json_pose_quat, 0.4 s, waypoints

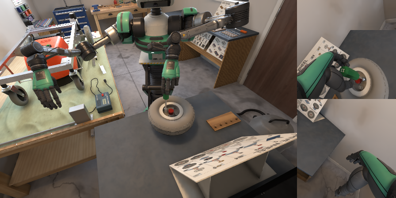R 583 -436 281, 0 0 -100, 89 46 0, 95, tips 15 -8 124, 21 102 126, 4 102 125, -12 103 122, -27 100 104. L 489 62 258, 0 -1 -100, -99 12 0, 39, tips 15 -20 124, 24 -73 125, 6 -74 125, -10 -40 66, -21 -39 60. Base. Camera 1016 50 690, -72 -11 -69, -8 99 -7
{"right": {"position": [0.583, -0.436, 0.281], "rotation": [0.000, 0.519, 0.855, 0.001], "gripper": 0.095, "thumb": [0.015, -0.008, 0.124], "index": [0.021, 0.102, 0.126], "middle": [0.004, 0.102, 0.125], "ring": [-0.012, 0.103, 0.122], "little": [-0.027, 0.100, 0.104]}, "left": {"position": [0.489, 0.062, 0.258], "rotation": [0.004, 0.664, -0.747, 0.006], "gripper": 0.039, "thumb": [0.015, -0.020, 0.124], "index": [0.024, -0.073, 0.125], "middle": [0.006, -0.074, 0.125], "ring": [-0.010, -0.040, 0.066], "little": [-0.021, -0.039, 0.060]}, "base": [0.000, 0.000, 0.000]}

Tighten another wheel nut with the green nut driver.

{"right": {"position": [0.584, -0.436, 0.281], "thumb": [0.015, -0.009, 0.124], "index": [0.021, 0.102, 0.125], "little": [-0.028, 0.102, 0.104]}, "left": {"position": [0.490, 0.062, 0.258], "rotation": [0.005, 0.906, -0.424, 0.003], "middle": [0.007, -0.073, 0.125], "little": [-0.021, -0.039, 0.059]}}
